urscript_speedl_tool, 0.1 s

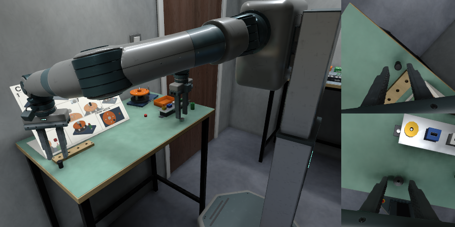R 38 473 997, 0 100 0, 59 0 81, 48. L -414 459 660, 0 100 0, -99 0 -15, 41. Base. Camera 514, -1 43 90, 100 3 0

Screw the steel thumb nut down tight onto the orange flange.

speedl(in_tool([-0.009, -0.004, 0.062, 0.00, 0.00, 0.00]), a=5) # right
rq_move(159) # right
speedl(in_tool([0.000, 0.000, 0.000, 0.00, 0.00, 0.00]), a=5) # left
rq_move(174) # left
set_base([0.000, 0.000, 0.00])
